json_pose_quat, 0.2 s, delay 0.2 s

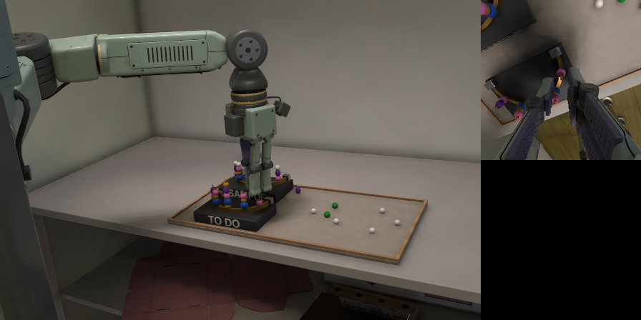R 717 -156 86, 0 0 -100, -62 -78 0, 17. Base. Camera -147 -409 431, 90 29 -32, 28 -96 -8
{"arm": {"position": [0.717, -0.156, 0.086], "rotation": [0.001, -0.945, 0.328, -0.002], "gripper": 0.017}, "base": [0.000, 0.000, 0.000]}

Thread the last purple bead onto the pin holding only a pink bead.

{"arm": {"position": [0.748, -0.169, 0.093], "rotation": [0.001, -0.984, 0.180, -0.001]}}
